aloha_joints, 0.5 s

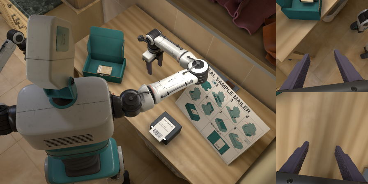R joints 98 75 -111 105 85 -81 -4, 407 -427 103, -3 -8 -100, 58 -82 5, 67. L joints 54 35 -48 89 81 -93 -55, 495 128 122, -5 -42 -91, -99 12 0, 62. Torso joints 397. Base. Camera -463 -167 1430, 48 -10 -87, -16 -99 2
[0.946, 0.605, -0.832, 1.557, 1.407, -1.622, -0.952, 0.48, 1.711, 1.300, -1.930, 1.829, 1.492, -1.409, -0.078, 0.52, 0.397, 0.000, 0.000, 0.000]

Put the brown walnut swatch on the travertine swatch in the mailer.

[0.943, 0.604, -0.834, 1.555, 1.404, -1.619, -0.955, 0.48, 1.712, 1.408, -1.916, 1.641, 1.511, -1.386, -0.001, 0.52, 0.399, 0.000, 0.000, 0.000]
